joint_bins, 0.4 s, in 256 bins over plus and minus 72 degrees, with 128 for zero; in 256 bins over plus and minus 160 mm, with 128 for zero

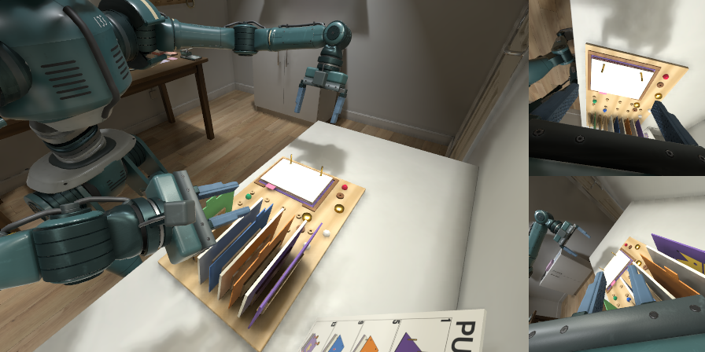R joints 68 64 -80 107 -48 24 -25, 509 -132 238, 41 85 -34, 66 -53 -53, 34. L joints 75 46 -65 62 97 -98 90, 544 317 192, -11 -37 -92, 96 -28 0, 110. Torso joints 387. Base. Camera 664 -380 522, -30 72 -63, 93 37 -2

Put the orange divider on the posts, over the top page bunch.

124 124 142 88 136 186 80 80 128 128 128 128 128 128 128 255 128 128 128 128
